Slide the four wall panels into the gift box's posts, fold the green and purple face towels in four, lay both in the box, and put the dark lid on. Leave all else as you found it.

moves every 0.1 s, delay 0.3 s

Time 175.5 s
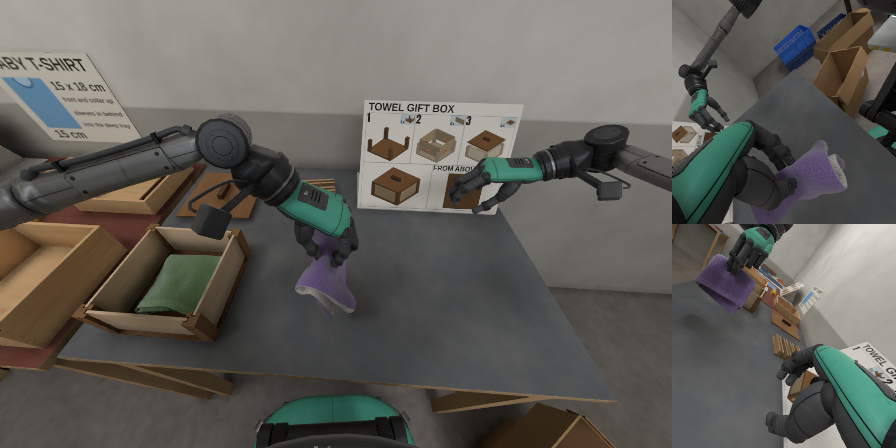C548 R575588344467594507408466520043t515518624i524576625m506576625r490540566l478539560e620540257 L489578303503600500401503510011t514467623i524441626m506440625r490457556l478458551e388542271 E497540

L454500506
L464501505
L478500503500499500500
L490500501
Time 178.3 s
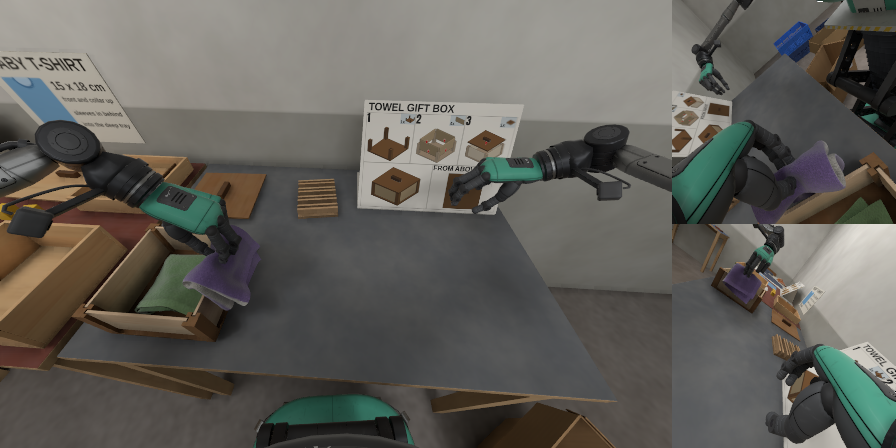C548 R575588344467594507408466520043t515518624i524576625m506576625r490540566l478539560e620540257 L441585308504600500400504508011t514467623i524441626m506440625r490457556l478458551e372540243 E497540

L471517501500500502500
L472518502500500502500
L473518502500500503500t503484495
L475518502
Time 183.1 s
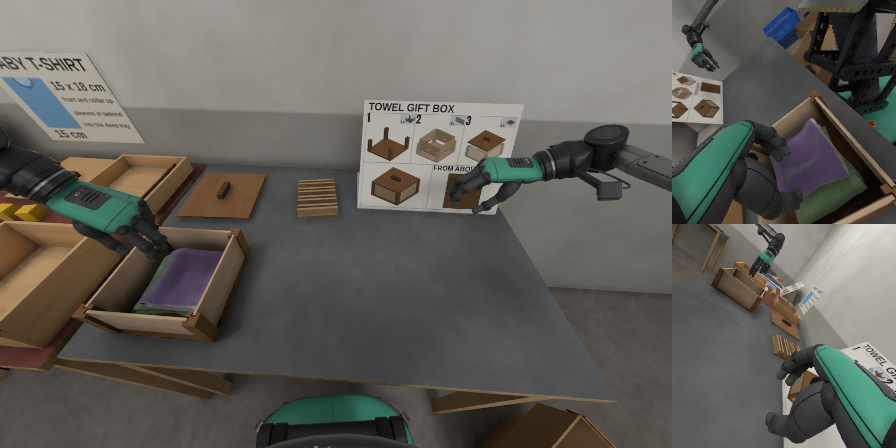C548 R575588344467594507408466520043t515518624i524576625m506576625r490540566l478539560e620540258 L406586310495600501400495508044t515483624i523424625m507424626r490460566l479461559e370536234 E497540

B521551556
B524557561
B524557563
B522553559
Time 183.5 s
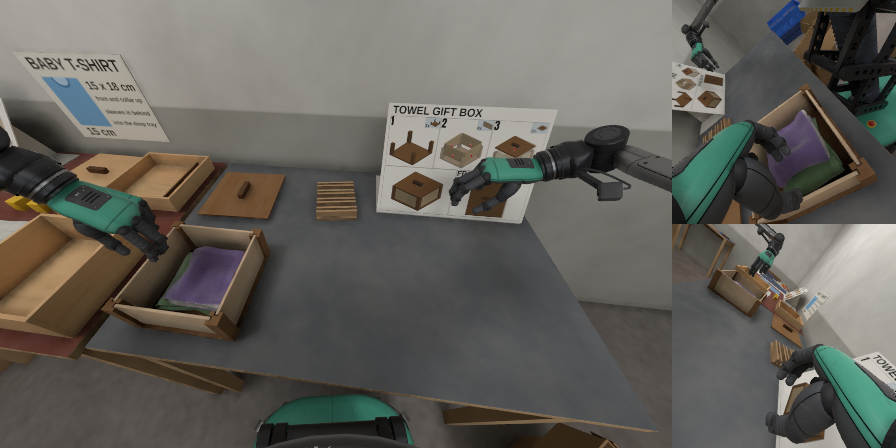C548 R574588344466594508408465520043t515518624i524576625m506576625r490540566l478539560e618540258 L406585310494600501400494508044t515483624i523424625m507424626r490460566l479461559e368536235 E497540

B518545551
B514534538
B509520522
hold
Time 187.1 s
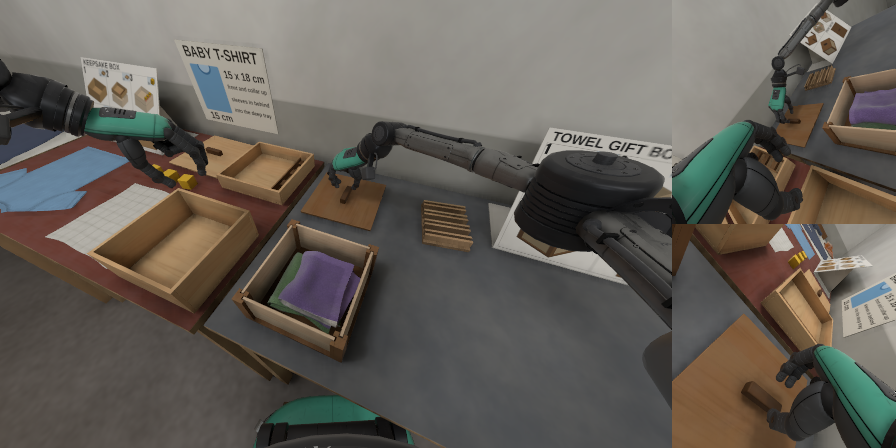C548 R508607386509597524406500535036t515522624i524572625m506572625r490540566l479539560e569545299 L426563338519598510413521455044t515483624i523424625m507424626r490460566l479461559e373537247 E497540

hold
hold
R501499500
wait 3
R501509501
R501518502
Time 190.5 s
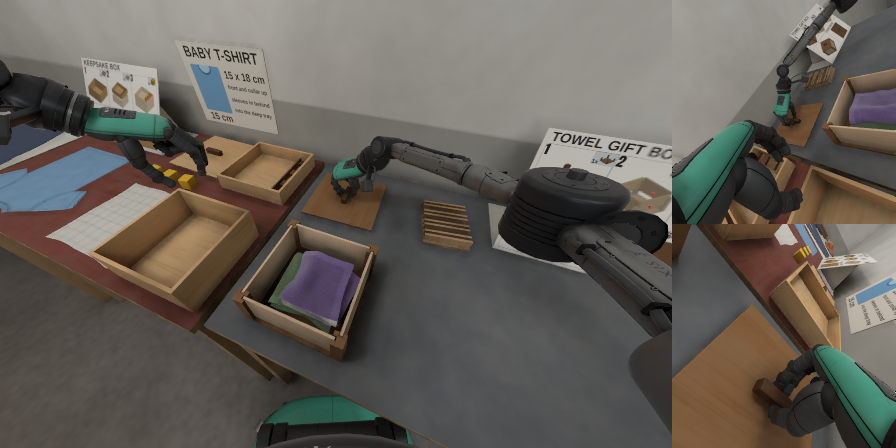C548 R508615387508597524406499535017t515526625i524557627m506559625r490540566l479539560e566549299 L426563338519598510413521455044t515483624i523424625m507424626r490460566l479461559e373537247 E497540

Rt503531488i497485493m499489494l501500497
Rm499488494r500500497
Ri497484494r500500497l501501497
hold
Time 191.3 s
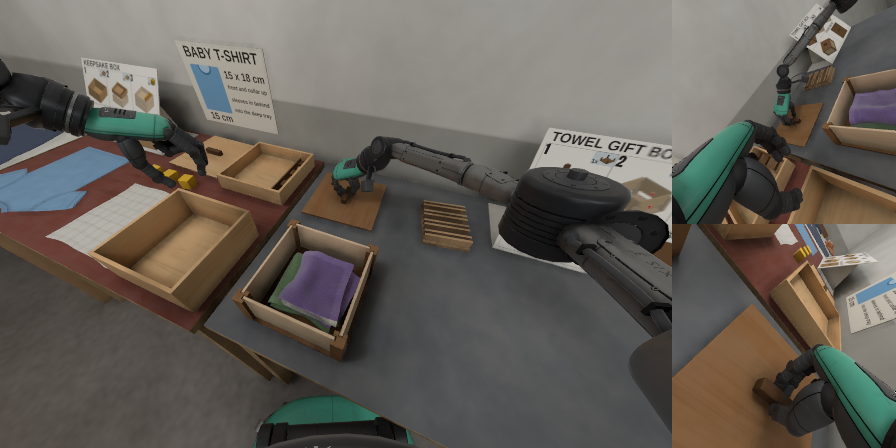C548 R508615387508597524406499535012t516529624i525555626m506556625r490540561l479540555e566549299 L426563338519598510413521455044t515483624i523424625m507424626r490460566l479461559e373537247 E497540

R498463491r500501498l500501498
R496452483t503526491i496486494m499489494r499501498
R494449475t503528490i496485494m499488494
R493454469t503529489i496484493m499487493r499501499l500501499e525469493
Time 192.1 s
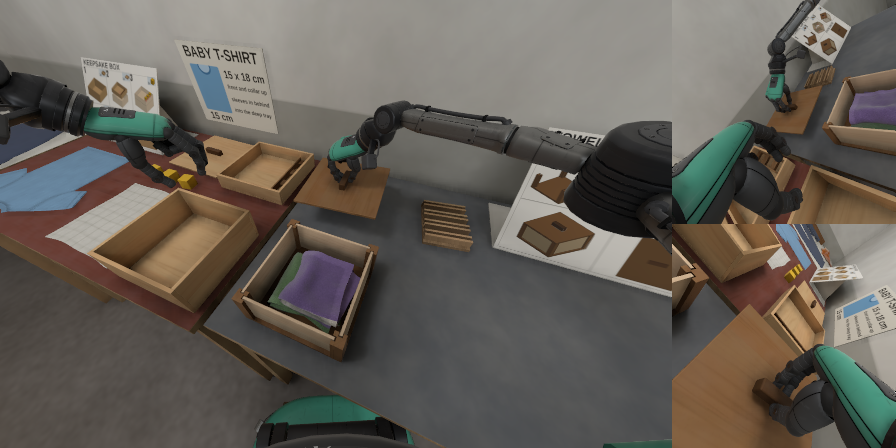C548 R505591374509596525406499535012t515529624i526555626m506556625r490542556l478542551e581532296 L426563338519598510413521455044t515483624i523424625m507424626r490460566l479461559e373537247 E497540

R486499445
R486500445500501500500e511491493
R486500445e509492494
R486500445499501500500e506494496
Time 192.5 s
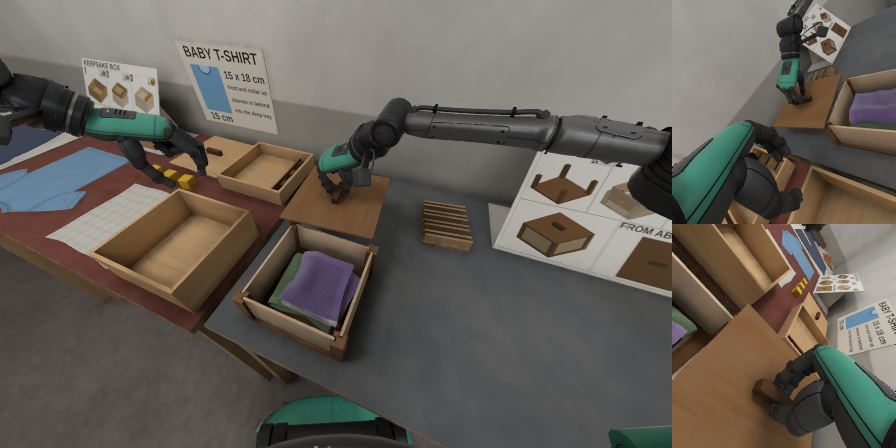C548 R500588355509596525407500536012t515529624i525555626m506556625r490543556l478542551e588528293 L426563338519598510413521455044t515483624i523424625m507424626r490460566l479461559e373537247 E497540

R486499445499501500500e502495498
R486500445e497498501
R486499446499501500500t504530488e494499503
R488501450e493499504
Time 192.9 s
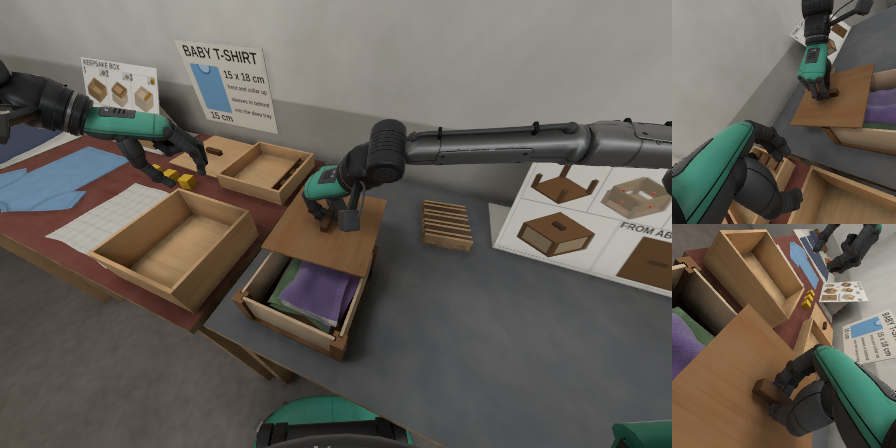C548 R494587333509596525407500537012t515529624i525555626m506556625r490543556l478542551e592525290 L426563338519598510413521455044t515483624i523424625m507424626r490460566l479461559e373537247 E497540

R491503462
R494506475
R497506488
hold
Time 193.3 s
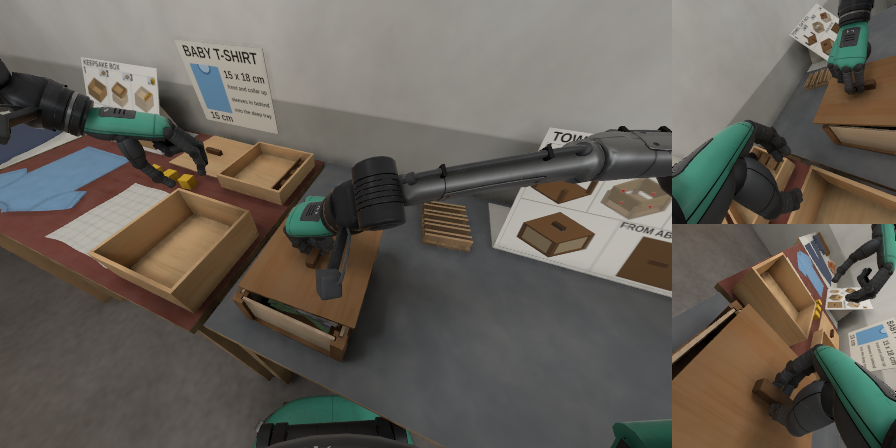C548 R488588310509597524408500538012t515529624i525555626m506556625r490543556l478542551e590524291 L426563338519598510413521455044t515483624i523424625m507424626r490460566l479461559e373537247 E497540

hold
R500499500
R500499500500501500500
R498501502501502501500
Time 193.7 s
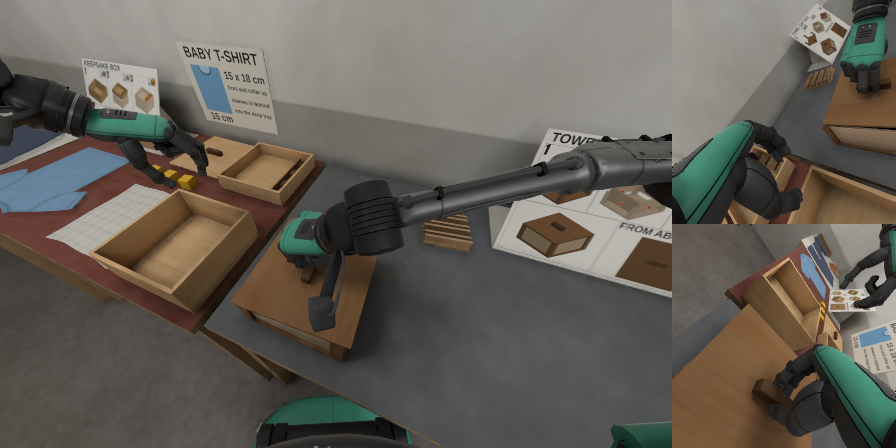C548 R487590307510597524408500538012t515529624i525555626m506556625r490543556l478542551e588525292 L426563338519598510413521455044t515483624i523424625m507424626r490460566l479461559e373537247 E497540

R497503504501503502500t505530489
R497505504500503502500
R498507503500503502500
R498508501
R499508500
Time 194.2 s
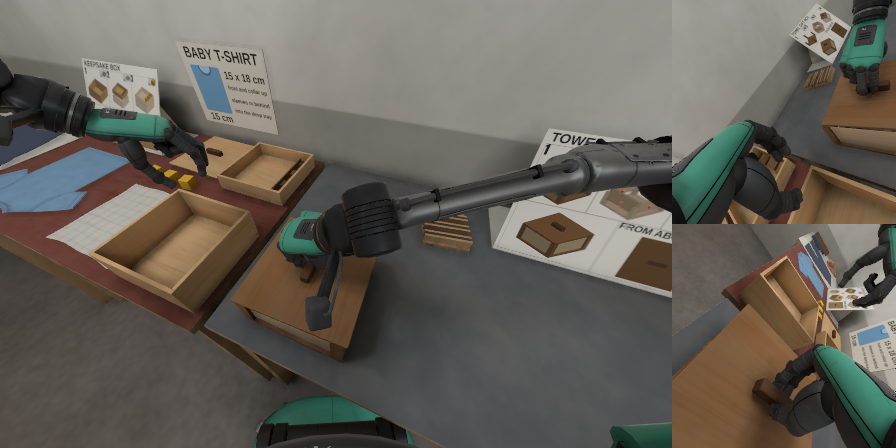C548 R487591308509597524409498540012t515529624i525555626m506556625r490543556l478542551e588526293 L426563338519598510413521455044t515483624i523424625m507424626r490460566l479461559e373537247 E497540

R500505499
hold
hold
hold
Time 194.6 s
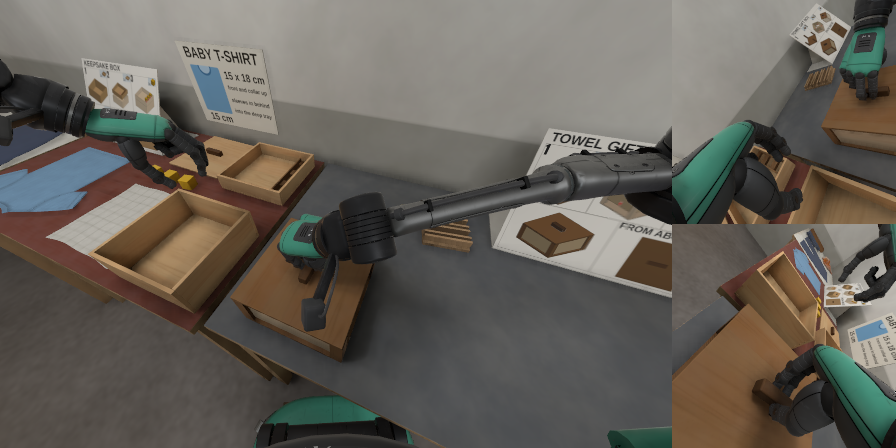C548 R486594309508597524410497543012t515529625i525555626m506556625r490543556l478542551e587529293 L426563338519598510413521455044t515483624i523424625m507424626r490460566l479461559e373537247 E497540

R501502500t504523492i496488495m499490495
R501500500t501508498i499496498m500497498
Rt500499500i500501500m500501500
Rt500499500i501501500m500501500
Rt500498500i500502500m500502500
Rt500498500i500502500m500502500
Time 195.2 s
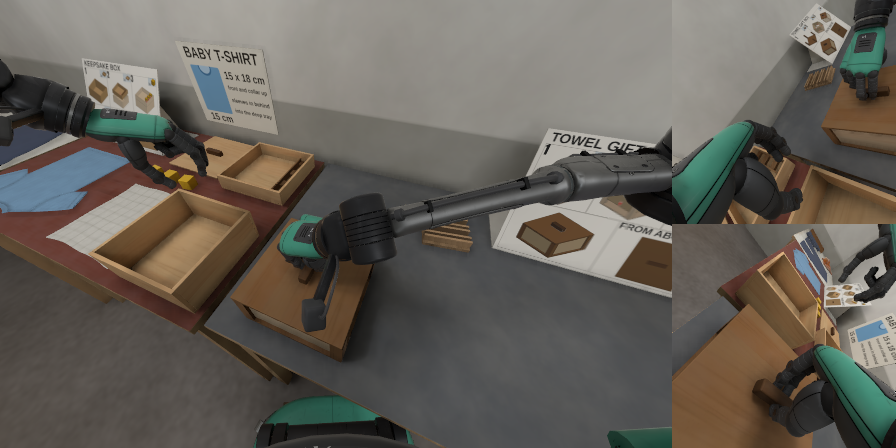C548 R486593309508597524410497543014t515528624i525556626m506557625r490543556l478542551e587529293 L426563338519598510413521455044t515483624i523424625m507424626r490460566l479461559e373537247 E497540

Rt500496500i500507500m500507500r500499501l500499501
R500498500t500492499i500514499m500512500r500499502
R500489500t500491500i501521499m500514500r500498506l501498505
R500479500t500495500i499515499r500499504l500499503e501485498
R500469500t500499500i499505500r500498507l501499506
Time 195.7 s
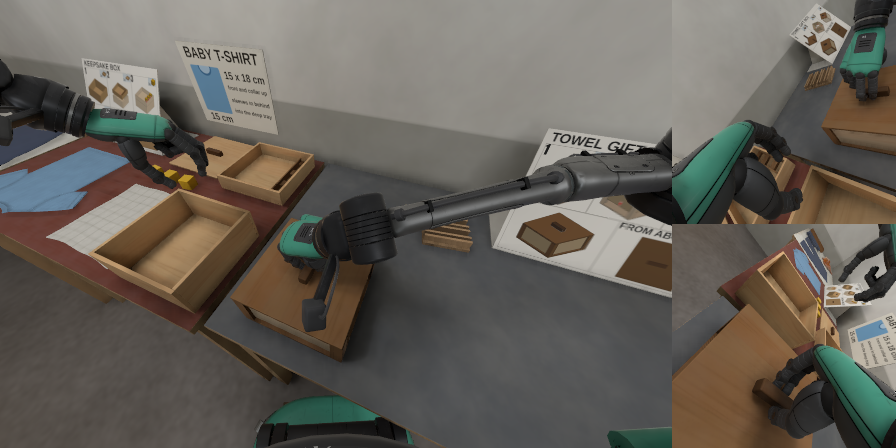C548 R486594309508597524410497543023t515524625i525560626m506562625r490543556l478541551e587529293 L426563338519598510413521455044t515483624i523424625m507424626r490460566l479461559e373537247 E497540

R500463500t500502500r500499505
R500458500l501499504
R501457500r500500502l500500502
R500463500i500499500l500500501e502480495
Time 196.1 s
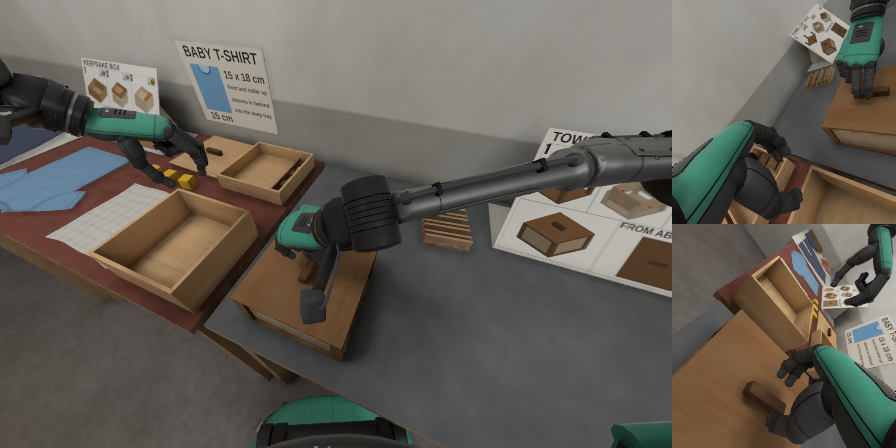C548 R486586309508597524410497543043t515517624i524577625m507574625r490541561l478540555e588524292 L426563338519598510413521455044t515483624i523424625m507424626r490460566l479461559e373537247 E497540

R500472500
R500485499
R500495499
hold
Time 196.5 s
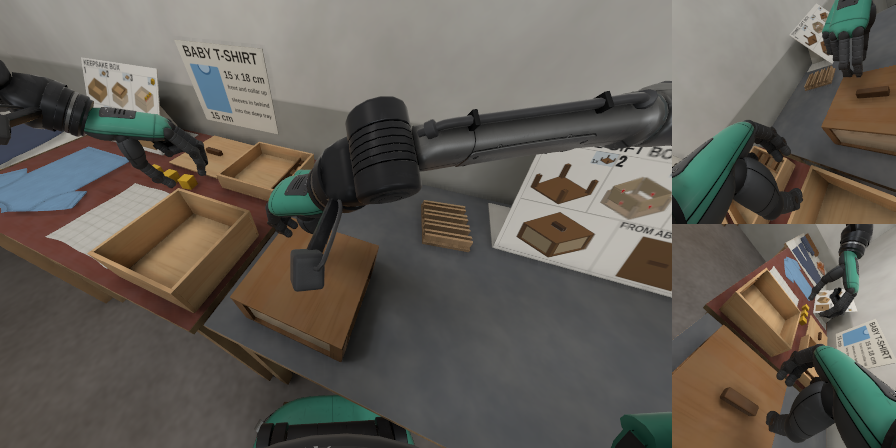C548 R486569309508597524410496543041t515519624i524575625m507574625r490540566l479539559e589515289 L426563338519598510413521455044t515483624i523424625m507424626r490460566l479461559e373537247 E497540

hold
hold
hold
hold
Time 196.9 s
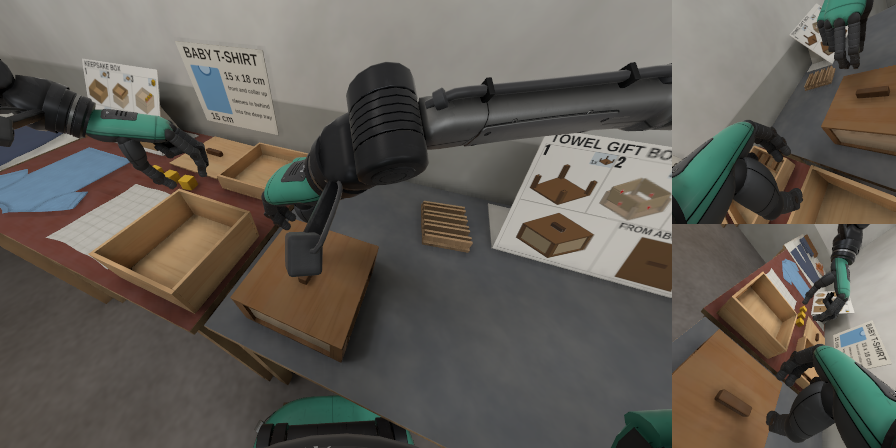C548 R486566309508597524410497543040t515519624i524574625m507574625r490540566l479539559e589514289 L426563338519598510413521455044t515483624i523424625m507424626r490460566l479461559e373537247 E497540

hold
hold
hold
hold
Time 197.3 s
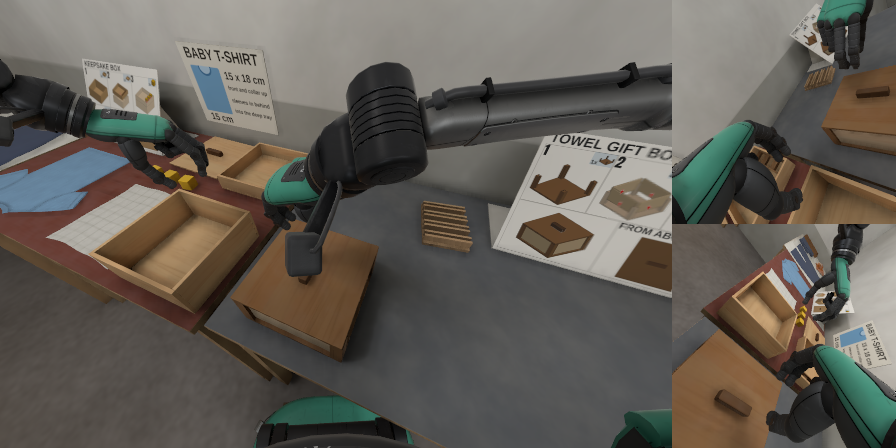C548 R486566309508597524410497543040t515519624i524574625m507574625r490540566l479539559e589515289 L426563338519598510413521455044t515483624i523424625m507424626r490460566l479461559e373537247 E497540

hold
hold
hold
hold
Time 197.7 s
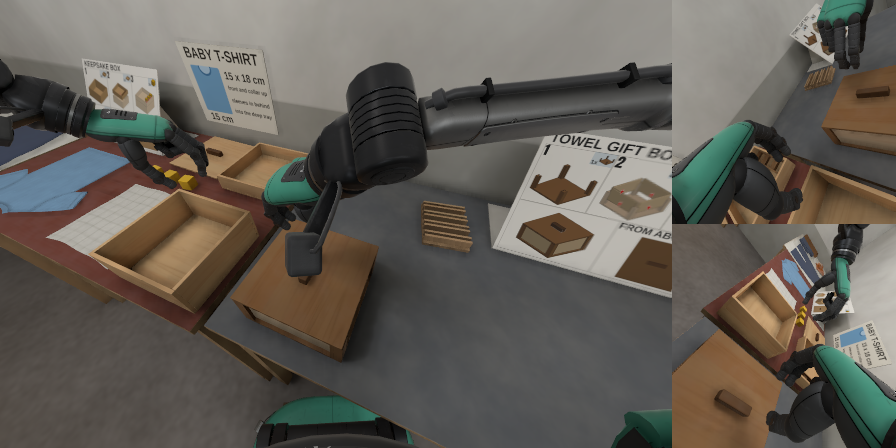C548 R486566309508597524410497543040t515519624i524574625m507574625r490540566l479539559e589515289 L426563338519598510413521455044t515483624i523424625m507424626r490460566l479461559e373537247 E497540

done
